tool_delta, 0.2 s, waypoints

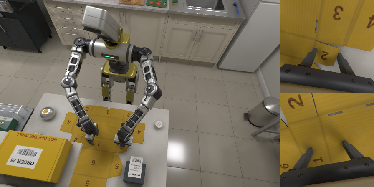R -280 1103 377, -1 100 0, 14 0 99, 90. L -75 1087 320, -7 100 1, 99 7 -14, 61. Base. Camera 1118, 3 83 56, 100 -4 0

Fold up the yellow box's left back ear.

R496501511500499500501 L499486484502500500499 B500500500
